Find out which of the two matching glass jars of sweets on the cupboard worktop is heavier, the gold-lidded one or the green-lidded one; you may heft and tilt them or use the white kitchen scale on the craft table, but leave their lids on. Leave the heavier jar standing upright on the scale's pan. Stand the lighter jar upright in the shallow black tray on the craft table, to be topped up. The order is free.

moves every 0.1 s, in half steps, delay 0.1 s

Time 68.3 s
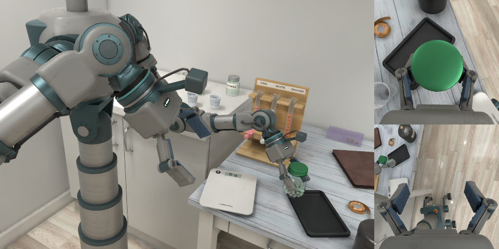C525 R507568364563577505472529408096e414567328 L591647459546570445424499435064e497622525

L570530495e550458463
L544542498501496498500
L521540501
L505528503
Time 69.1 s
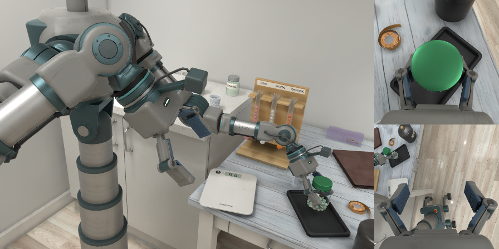C525 R507568364563577505472529408096e414567328 L608657457549570447426500432064e509612517

hold
L496500502
L496502499
L496506499
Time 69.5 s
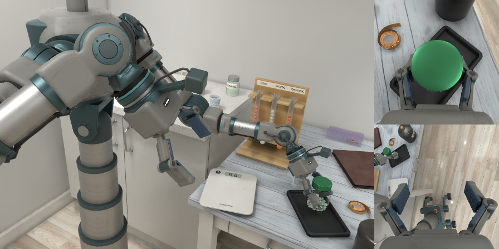C525 R507568364563577505472529408096e414567328 L608658457549570447426500432064e509612517

L496504499
L496504499
L496506502
L498504503
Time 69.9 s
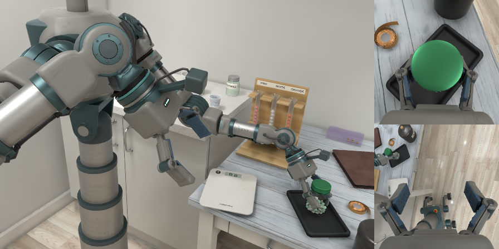C525 R507568364563577505472529408096e414567328 L608660456549570447426500433064e509612516

L498504503
L497504501
L497506501
L498508503
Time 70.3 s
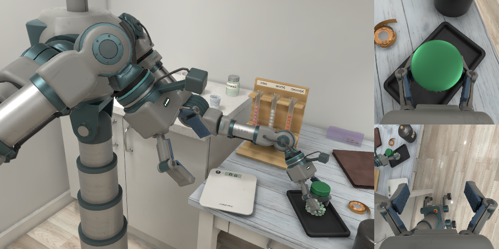C525 R507568364563577505472529408096e414567328 L608663456549570447426500432064e509612516

L498506503
L498496503
hold
hold
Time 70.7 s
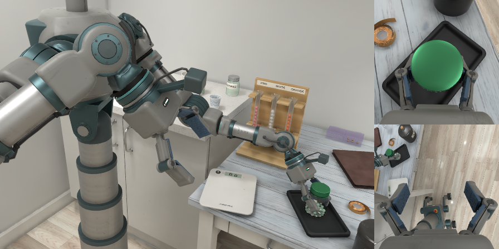C525 R507568364563577505472529408096e414567328 L608663456549570447426500432064e509612516

hold
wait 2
L499496502500500500530
hold
hold
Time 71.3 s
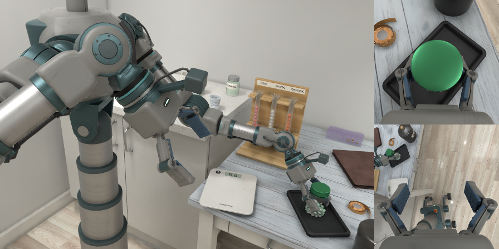C525 R507568364563577505472529408096e414567328 L608663457549570447426500432069e509612516

hold
L496496502
hold
hold
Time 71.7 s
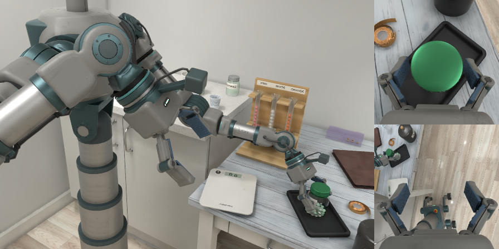C525 R507568364563577505472529408096e414567328 L608663456549570447426500432094e509612516

hold
L495470504
L492440509
L487416513
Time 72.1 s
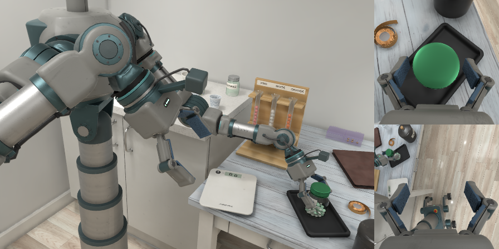C525 R507568364563577505472529408096e414567328 L607657457549570447426500432094e508613518

L480406520
L457422536499498502500e474524536
L435448556499496502500e455538547
L423470567500496500500e442542555
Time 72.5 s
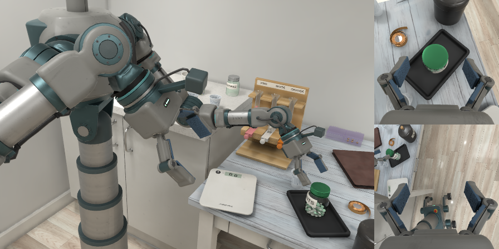C525 R507568364563577505472529408096e414567328 L600642463549570448427500431094e505616524

L421480570500496500500
L418486571499496502500
L418488571499496502500
L420488572501496503500
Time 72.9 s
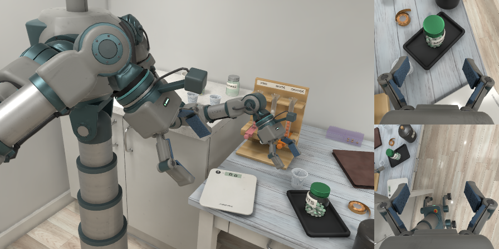C525 R507568365563577505472529408096e414567328 L581637480552570450430501428094e487626541

L420486575501494503500e433516554
L424484577e432510553
L429482580499496502500
L434480586499494502500
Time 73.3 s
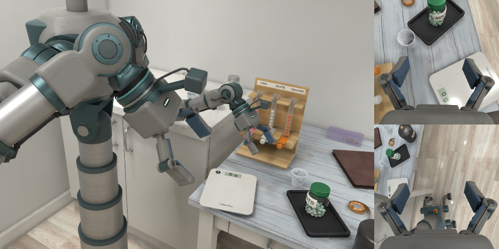C525 R507568364563577505472529408096e414567328 L565634496553570452433500426094e472628554

L438482591501492503500
L446480594501488503500
L452478595500482500500e434488543
L457476599500480500500e434488536
